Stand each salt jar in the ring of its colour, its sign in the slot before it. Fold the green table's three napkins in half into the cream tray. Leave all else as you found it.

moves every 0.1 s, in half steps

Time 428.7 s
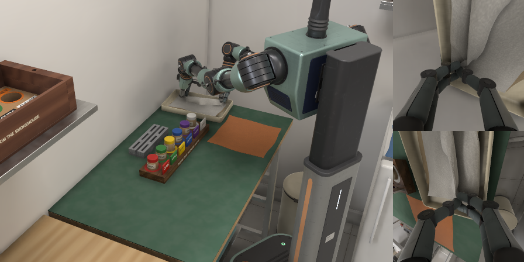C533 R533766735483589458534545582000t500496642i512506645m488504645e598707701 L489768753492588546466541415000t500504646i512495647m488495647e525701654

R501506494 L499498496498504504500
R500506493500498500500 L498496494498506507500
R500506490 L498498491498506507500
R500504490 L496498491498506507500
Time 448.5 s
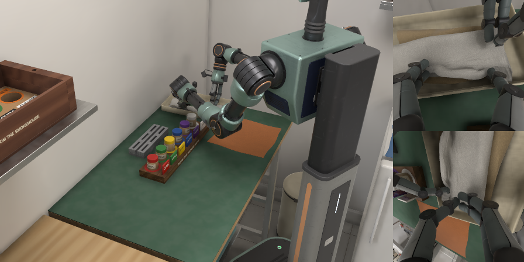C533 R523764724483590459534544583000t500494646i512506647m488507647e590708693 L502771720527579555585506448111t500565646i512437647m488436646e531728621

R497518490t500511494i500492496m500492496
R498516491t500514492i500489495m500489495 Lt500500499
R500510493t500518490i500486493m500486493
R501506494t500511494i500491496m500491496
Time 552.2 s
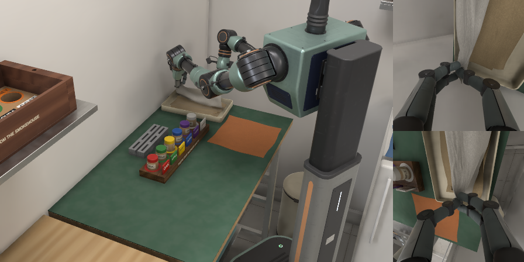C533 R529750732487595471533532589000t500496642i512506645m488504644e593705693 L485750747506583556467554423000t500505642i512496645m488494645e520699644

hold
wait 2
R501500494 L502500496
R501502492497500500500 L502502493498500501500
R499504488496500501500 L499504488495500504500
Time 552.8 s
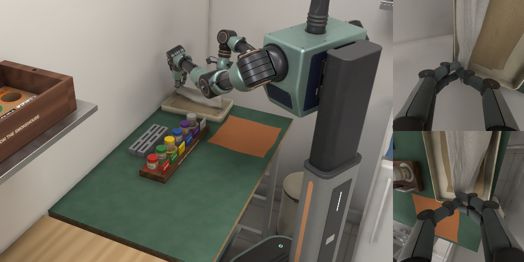C533 R529750731487595470533532589000t500496642i512506645m488504644e593705693 L485751747506583555467554423000t500505642i512496645m488494645e520699644

R499506488494500502500 L499506486494502502500
R499510486494502502500 L499508486494502502500
R498512484493502500500 L498508484492500503500
R497510482493500500500 L498508484492500503500
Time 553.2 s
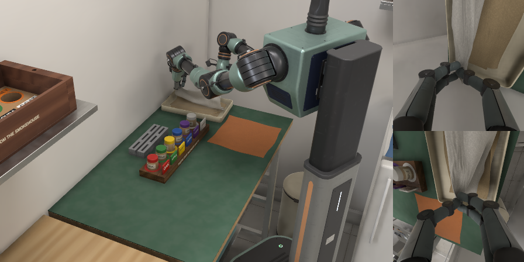C533 R529752729486593466533537587000t500496642i512506645m488504644e593706692 L484753745504586551465550420000t500504642i512496645m488494645e520700644

R496508485493500500500 L499508486492500503500
R496510485493502500500 L497508487494500502500
R496510485493502500500 L497508487494502502500
R498510484 L496508485492502503500
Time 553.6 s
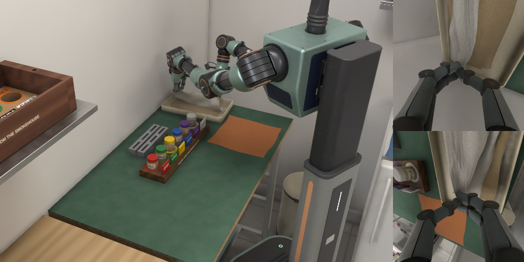C533 R527754727486591462534541585000t500496642i512506645m488504644e593705693 L484755743503588548465546418000t500504642i512496645m488494645e520699644

R498510484494500502500 L498508484492500503500
R498512484494502502500 L499508486492500503500
R497510487494502502500 L499510486491500504500
R498512484494502502500 L497510487491500504500
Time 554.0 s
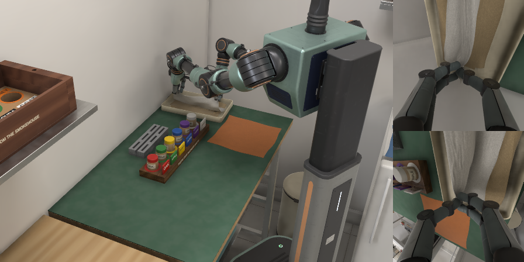C533 R526757723485589458534545583000t500496642i512506645m488504644e593706692 L483758740501591542463539416000t500504642i512496645m488494645e520699645

R496510485494500502500 L497510487491500504500
R497512487494500499500 L497508487491500504500
R497510487496502501500 L497508487491500504500
R498510484494502502500 L499510486492500503500
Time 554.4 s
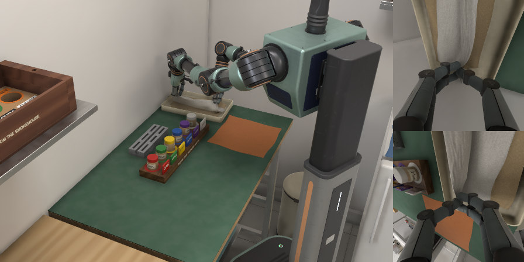C533 R525760721484588455534548581000t500496642i512506645m488504644e593705692 L481760738499593537462533414000t500504642i512496645m488494645e520697646

R498512484494502502500 L499510486492500503500
R497512487494502502500 L499510486492500503500
R497512487494502502500 L499508488492500503500
R497512487 L499510486494500505500
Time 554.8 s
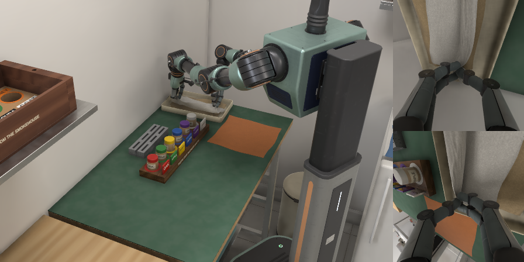C533 R524762719482585451534552578000t500496642i512506645m488504644e593706692 L481763735497595531461528412000t500504642i512496645m488494645e519695647

R497510487496502501500 L499510486495500504500
R499512486496502501500 L499512486495500504500
R499512486494502502500 L497510487496500505500
R496512485 L499512486496500505500
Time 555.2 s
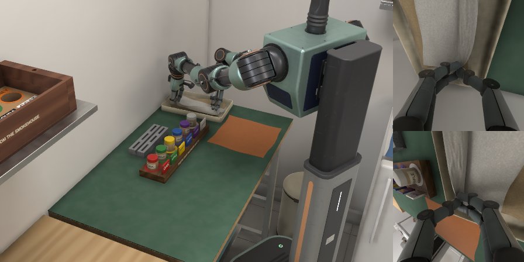C533 R523766716481583448535555576000t500496642i512506645m488504644e593706692 L480766733493596528460523411000t500504642i512495645m488494645e519695647

R497512487497502502500 L502512486495500504500
R498510484495502504500 L499508488
R499510486494502502500 L500506490
R499506488496502501500 L500506490501502502500
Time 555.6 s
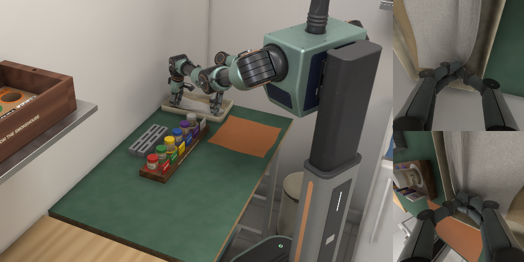C533 R522768713479581445535559573000t500496642i512506645m488504644e593706692 L479769731492596526460520411000t500504642i512495645m488494645e520696646

R500504493 L502504493
hold
R502500496 L502498496
hold
hold
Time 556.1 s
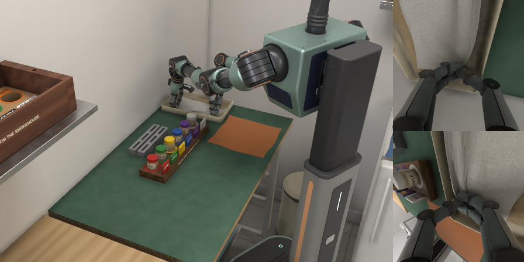C533 R522769712479581445535559573000t500496642i512506645m488504644e593706692 L479769731491596526459521411000t500504642i512495645m488494645e520697646

R503494500 L503494498
R505488504503498500500 L503490500502500499500
R507482510506498501500 L504486505505498496500
R508478514507496500500 L505482506506498495500
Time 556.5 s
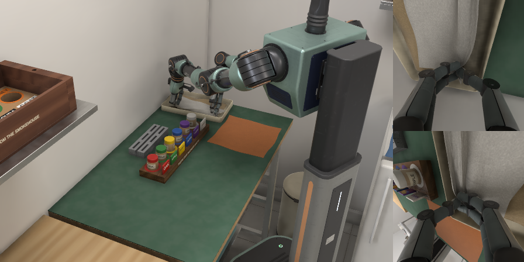C533 R522768714479582446535558574000t500496642i512506645m488504644e593706692 L479768732492596527460522411000t500504642i512495645m488494645e520697646

R508474517509496498500 L506478508508498494500
R509474518509496498500 L506478508509498496500
R511474517509496498500 L506478508509498496500
R510474520510496500500 L507478510508498494500
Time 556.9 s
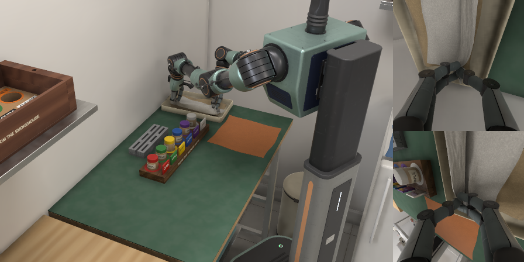C533 R524763718481585450533553578000t500496642i512506645m488504644e593706692 L480765734496594533462529412000t500504642i512495645m488494645e520699645

R510474520510496500500 L505476514508498494500
R509476518509496498500 L504476512509496496500
R509476518509496498500 L506478511509496496500
R507476520510496500500 L507480510509498496500
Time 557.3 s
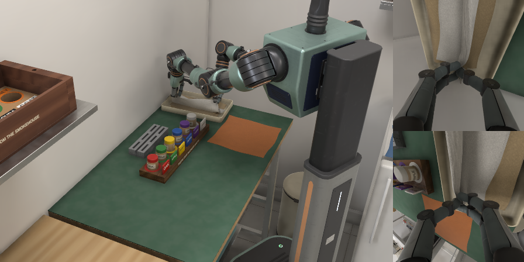C533 R525758722483588456531547582000t500496642i512506645m488504644e593706692 L481760737498593538465535413000t500504642i512495645m488494645e520699645

R510476520510496500500 L507478512508498497500
R510476520512496499500 L507478512506496498500
R509476521512496499500 L509476516508496497500
R509478518512496499500 L508478514508496497500
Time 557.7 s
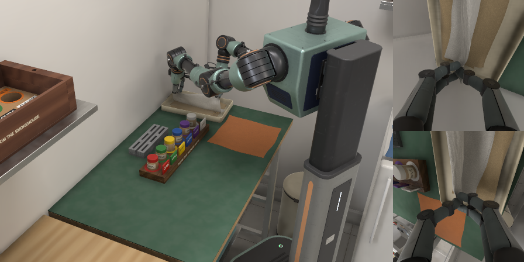C533 R527754727485591462529540587000t500496642i512506645m488504644e593705693 L482756741500591542468540414000t500504642i512495645m488494645e520698645

R510478520512496499500 L507476515506496498500
R509478521512496499500 L507476515506496498500
R509478521512496499500 L509478516507498500500
R509478521512496499500 L508482514507498500500
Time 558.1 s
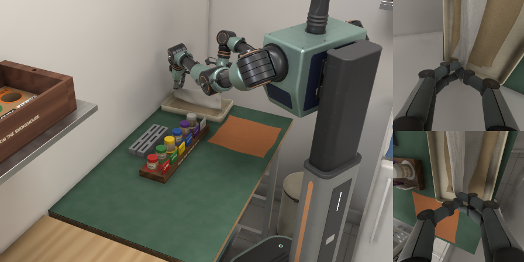C533 R529750732487594469527533590000t500496642i512506645m488504644e592704693 L483752744500588547471545415000t500504642i512495645m488494645e521697646

R509478521513498497500 L508480514506496498500
R509478521513498497500 L508478514508496497500
R509480521512496499500 L508480514506496498500
R510480523512494499500 L508482514506496498500
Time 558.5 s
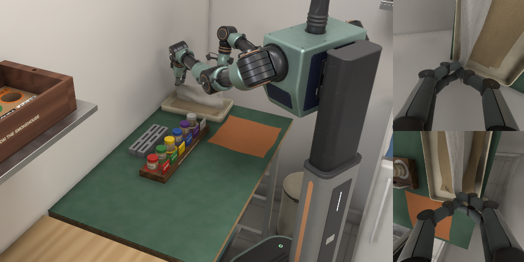C533 R530746737489597477525525594000t500496642i512506645m488504644e592704694 L485749748500586551474549417000t500504642i512495645m488494645e521696647

R511480524513494497500t500516491 L508480514503496498500
R509478526513492497500 L508480514502498496500
R509478526513492497500 L508480514502498496500
R509478526512494496500 L508482514503496498500
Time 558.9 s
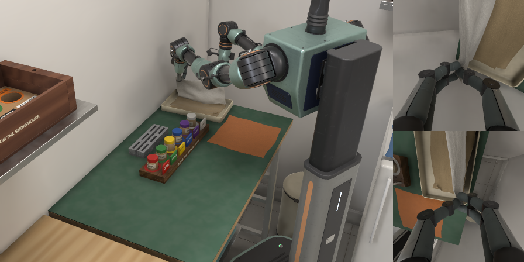C533 R532743743491599485521516597000t500496642i512506645m488504644e592702695 L486745752501585552477551417000t500504642i512495645m488494645e520692649

R509480526512494496500 L510484513503496498500
R511482524513492497500i500485493 L510484513503498498500
R511488521513492497500 L507488510503498498500
R509494518512494496500 L508492507505496496500
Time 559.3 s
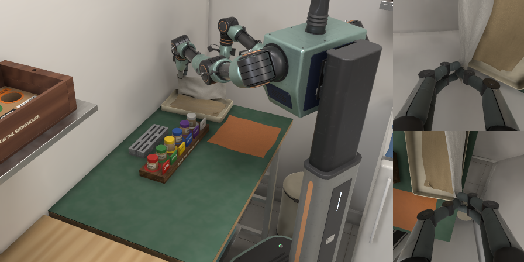C533 R534740748494600493517508598000t500496642i512506645m488504644e591701696 L487743755502584554479553418000t500504643i512495645m488494645e520688651

R507504515512496496500 L506498505505498496500
R504514512509496496500 L505504504506500498500
R503518508505496496500 L503504500506500498500
R504514505503498498500 L504504499
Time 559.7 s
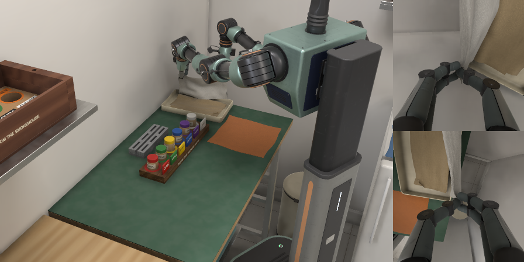C533 R535742752498600500513501599000t500496643i512506645m488504644e591701696 L488744757503582557482556419000t500504643i512495645m488494645e520688651

R503506500 L503500498503500500500i500514493
hold
hold
hold
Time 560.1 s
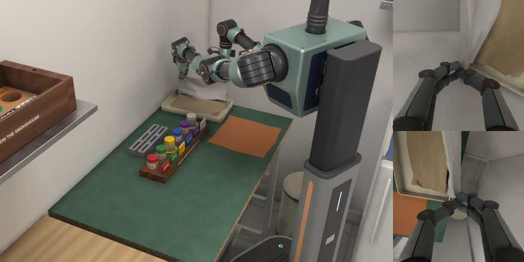C533 R535743752498600500513500599000t500496643i512506645m488504644e591701696 L488744757503582558482557420000t500504643i512495645m488494645e520688651

hold
hold
L502496493
hold
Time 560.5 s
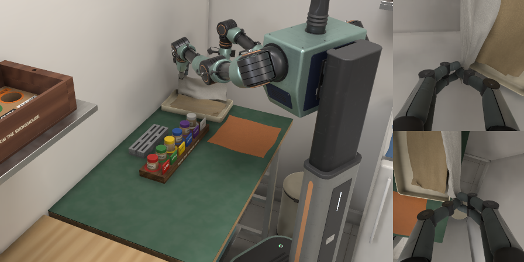C533 R535743752498600500513500599000t500496643i512506645m488504644e591701696 L488744757503582558482557420000t500505643i512495645m488494645e520689651

hold
hold
hold
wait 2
R502500496 L502498496
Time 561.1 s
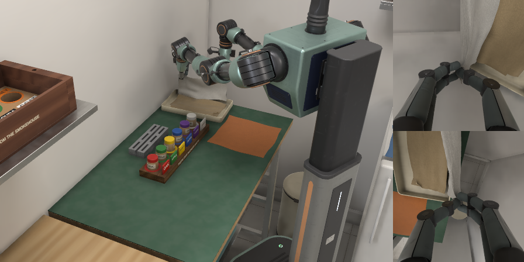C533 R535743752498600500513500599000t500496643i512506645m488504644e591701696 L488744757503582558482557420000t500504643i512495645m488494645e520689651

R501504492500502503500 L502500496
R499508488498504504500 L502502496501502502500
R499508486498506504500 L501504494502502503500
R497508487498506504500 L502504493502502503500
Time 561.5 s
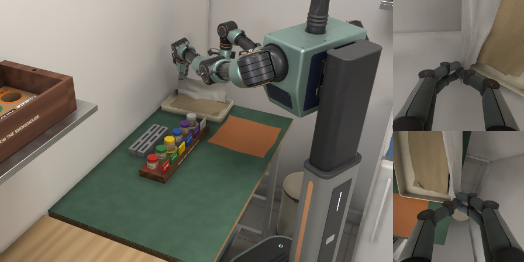C533 R535745750496600499516501599000t500496643i512506645m488504644e592703694 L488745757503581558480558421000t500505643i512495645m488494645e520689651

R499508486498506504500 L502504493502502503500
R499510486495506504500 L501504492
R499510486495504504500 L501506492500502503500
R497508487495504504500 L500506490497502502500
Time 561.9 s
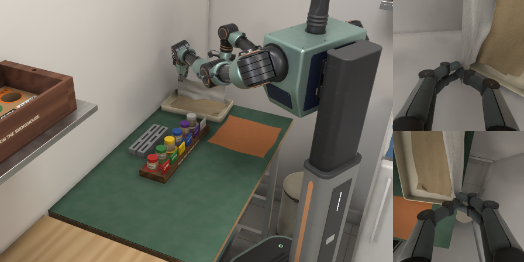C533 R534747748493600497519504598000t500496643i512506645m488504644e592705693 L488747756502581559479558421000t500504643i512495645m488494645e521691650

R496506485494504502500 L499504488497500502500
R496504485494502502500 L497502487496500501500
R497502482492502503500 L498502484496500501500
R497502482492502503500 L498498484494500502500
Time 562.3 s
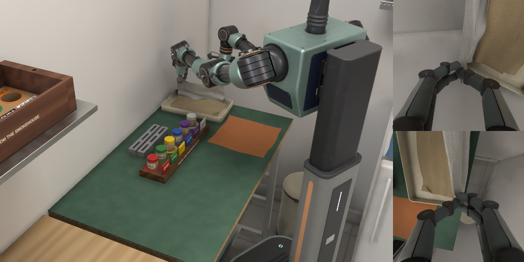C533 R533748745491599493521509597000t500496643i512506645m488504644e593705693 L487748755501583556478555420000t500504643i512495645m488494645e520691650

R497500482494502502500m500489494 L498500481494500502500
R497502482494502502500 L498498484
R497502482491502502500 L497502482
R498504484491500502500 L498504484503500500500
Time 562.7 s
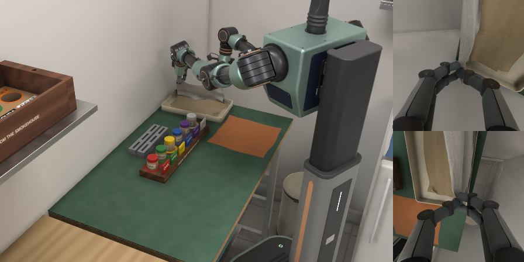C533 R532749742490599488523514596000t500496642i512506645m488504644e593705692 L486748752500584554477553418000t500504643i512495645m488494645e521694648

R496504485494500502500 L498504484504502502500
R496506485494502502500 L498504484504502502500
R495506484493502500500 L498504484
R497504487494500502500 L497504487503500500500
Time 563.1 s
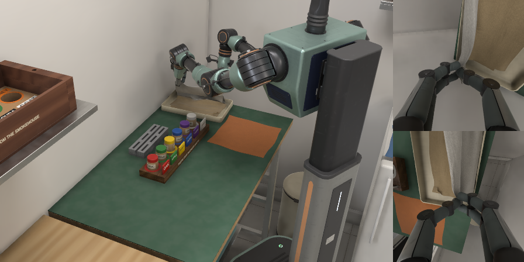C533 R531750739489598483523519595000t500496642i512506645m488504644e593705692 L485750750500583556476554420000t500504643i512495645m488494645e522699645

R500502490496500501500 L498502491
R501502494 L501500494501502502500
hold
hold
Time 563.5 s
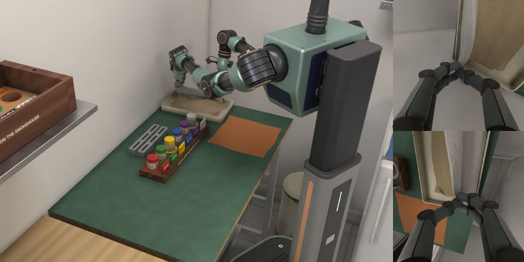C533 R530752738489597481523521595000t500496642i512506645m488504644e593705693 L484750748500582557475555420000t500504643i512495645m488494645e522700644

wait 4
L502496499
hold
hold
L500498497
hold
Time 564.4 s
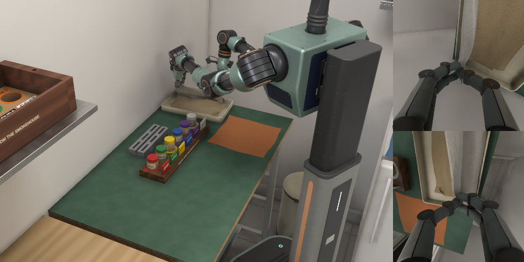C533 R530751738488597481523521595000t500496642i512506645m488504644e593705692 L484751749500582557475555420000t500504643i512495645m488494645e522700645

R502496496
R501496494498502501500 L501496494
R500496490496502501500 L501496492497500500500
R499498488494502502500 L499498488496502501500
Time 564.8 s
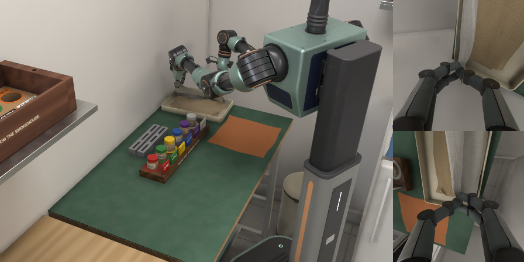C533 R530751737488597479524523594000t500496642i512506645m488504644e593705692 L484750748500583556475554420000t500504643i512495645m488494645e522700645

R497496487494502502500 L496498488496502501500
R497498487493504500500 L497498487496502501500
R496496485493504500500 L499496488494502502500
R496496485494502502500 L499498488494502502500
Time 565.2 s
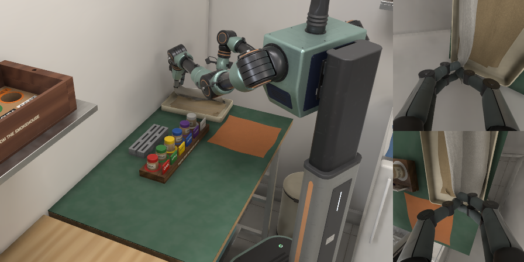C533 R529751734486596475526528592000t500496642i512506645m488504644e593705693 L483751746500585553473551418000t500504643i512495645m488494645e521700644

R498498484492502503500 L499498488494502499500
R499500486491502502500 L497500487494502499500
R499500486493502500500 L499498488496504501500
R496498485494502502500 L499500488497504502500
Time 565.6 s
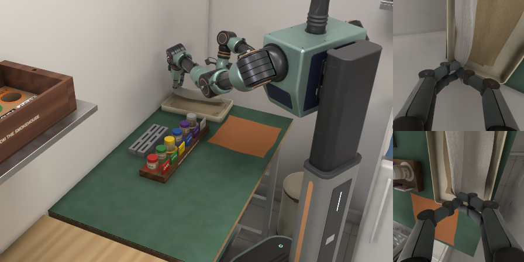C533 R528751731485594470526533591000t500496642i512506645m488504644e593705693 L482751744501587550471548417000t500504643i512495645m488494645e520699645

R496500485494502502500 L499500488496502501500
R499500488494502502500 L500500490496502501500
R498500491 L501498494
hold
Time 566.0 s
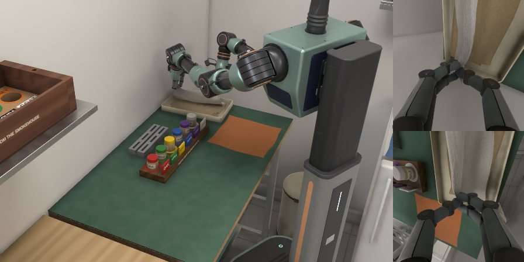C533 R527752730484593467527536589000t500496642i512506645m488504644e593706692 L482751743501588548470546416000t500504643i512495645m488494645e520699645

L500498497
hold
hold
R502500496 L502500496498500501500
R502502496497500500500 L501502494
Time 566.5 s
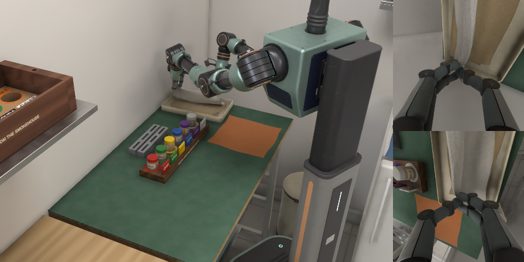C533 R527752729484593467527536589000t500496642i512506645m488504644e593706692 L481752743501588547470545416000t500504643i512495645m488494645e520699645

R500504493 L501504492497500502500
R500506493496502501500 L499506488496500501500
R499512488494502499500 L500510487494500502500
R500514487494502499500 L499512486492500503500
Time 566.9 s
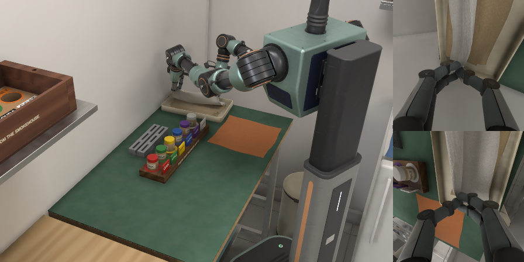C533 R526754728484592464528540587000t500496642i512506645m488504644e593705693 L481754741500590544469542415000t500504643i512495645m488494645e520698645

R497514487496502501500 L499514486492498503500
R497514487496502501500 L497512487492498503500
R497514487496502501500 L499512486492500503500
R497512487494500502500 L497512487492500503500
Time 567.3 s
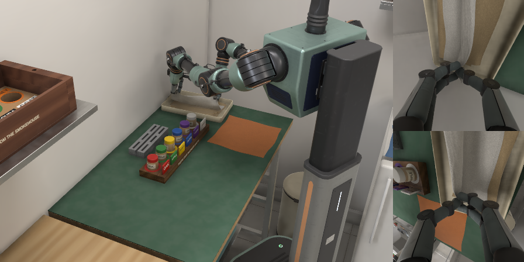C533 R525757725483590461529543586000t500496642i512506645m488504644e593705692 L480757738497592539469536412000t500504642i512495645m488494645e520698645

R497516487 L499514486491498504500
R497514490497498502500 L497514487491498504500
R499514488497498502500 L500514487491498504500
R499512488497500502500 L499514486491498504500
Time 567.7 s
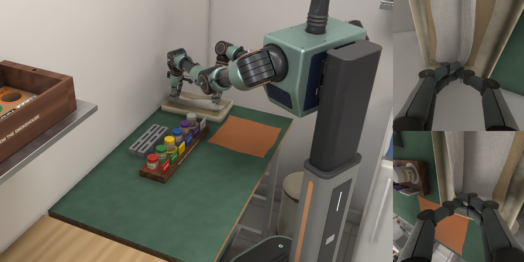C533 R524761723482589458527546585000t500496642i512506645m488504644e593705693 L479761736494594533469530410000t500504642i512495645m488494645e519696646

R500514487496500501500 L500512487491498504500
R499514486496500501500 L499512488492498506500
R499514488497500502500 L500514487493500508500
R497516487495500504500 L499514486495500506500
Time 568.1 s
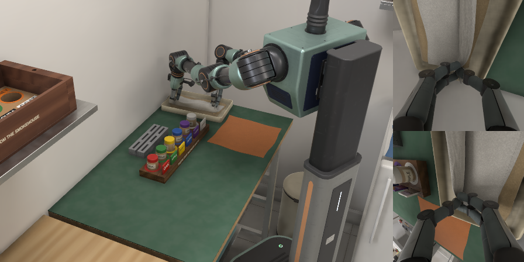C533 R524764721481588456527548584000t500496642i512506645m488504644e593705692 L478764735490596528469524408000t500504642i512495645m488494645e520694647

R497514487494502502500 L499514486495500506500
R497512487 L499514486496500508500
R499512488498502501500 L500512487498500507500
R500512487497502502500 L500510487496500505500
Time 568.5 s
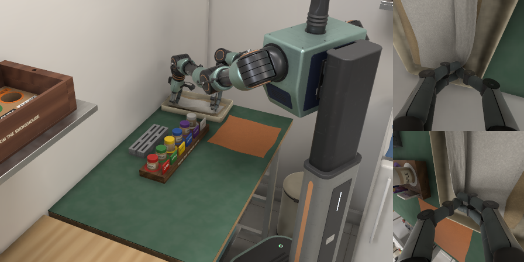C533 R523767719480586453527551582000t500496642i512506645m488504644e593705692 L478767733486596525468520407000t500504642i512495645m488494645e521696647

R500508490 L500506490
R501504494 L501502492498502504500
L501500494
hold
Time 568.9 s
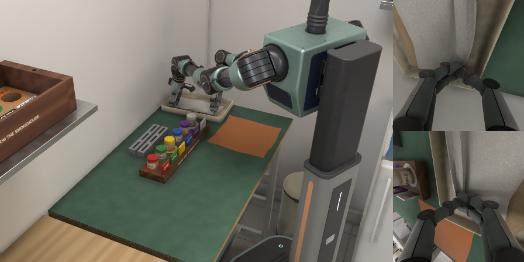C533 R522768718479585453527552581000t500496642i512506645m488504644e593706692 L477769732484596524467518407000t500504642i512495645m488494645e521696647

hold
hold
R501496494t500513493i500488494m500492496 L502494496t500487493i500511494m500511495
R501494492t500501498i500498498m500501499 L502492496t500498498i500501498m500502498
R501494492t500488503i500510501m500512502 L502492496t500510502i500491501m500492501
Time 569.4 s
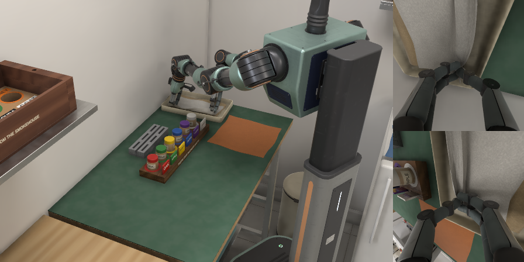C533 R522768718479585453527552581000t500496642i512506645m488504644e593706692 L477769732484596524467518407000t500504642i512495645m488494645e521697647

R500494493t500484503i500513501m500514502 L502490496t500514503i500488501m500490502
R498492491t500485503i500513502m500513502 L504490495t500514503i500488501m500489502
R500492490t500493501i500510501m500506501 L504490495t500507502i500494501m500494501
R499494488i500508501 L502490493t500502501
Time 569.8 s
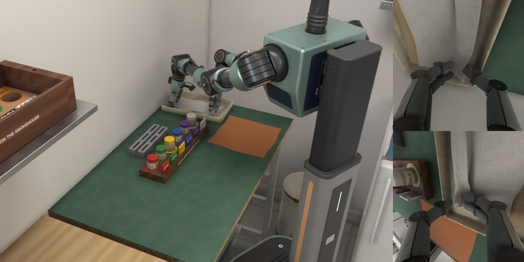C533 R522767717479585453527552581020t500481645i512517646m488518646e593707690 L477767731484596524467518407017t500518645i512484646m488484646e522698646

R497496487i500502500 L500488493
R498496484i500499500 L500490490t500499500
R498496484i500497500 L500490490
R498496484 L500490490m500501500
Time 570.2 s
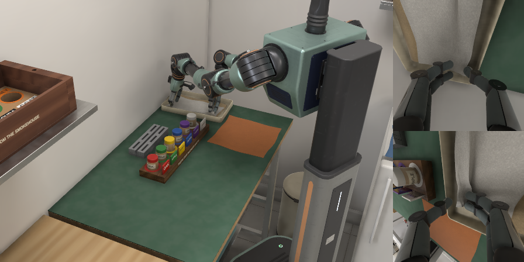C533 R521767714479585453528552581023t500480645i512520646m488519647e592708688 L477766730484596524467518407019t500518646i512483647m488483647e522700645

R496498485 L500490490
R496498485497500500500 L498488491
R497496487496500501500 L500488490
R499492488494500502500 L498486491
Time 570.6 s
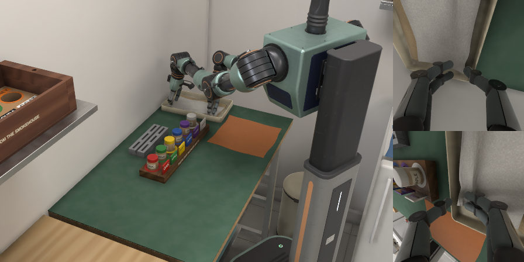C533 R520766711479585451527553580022t500480645i512519646m488519647e592708687 L476764729484596524467518407018t500518646i512483647m488483647e523702644

R501490492494500502500 L501484492
R501484494492500503500 L501478494
R502478496492500503500 L502476496
R503470498494500502500 L502472499
